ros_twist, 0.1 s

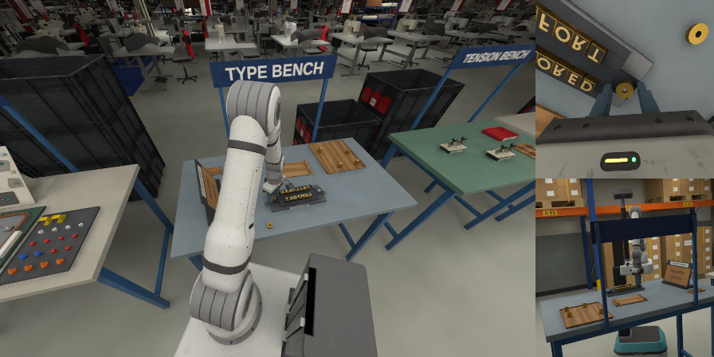R 42 -471 48, 0 0 -100, 42 91 0, 40. Base. Head -77 46. Camera -58 71 747, 16 -68 -72, -97 -23 0

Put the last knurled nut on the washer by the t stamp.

twist: {linear: {x: -0.004, y: 0.009, z: 0.065}, angular: {x: 0.00, y: 0.00, z: 0.10}}
gripper: {position: 0.040}
cmd_vel: {linear: {x: 0.000, y: 0.000}, angular: {z: 0.00}}
head: {pan: 0.00, tilt: 0.00}
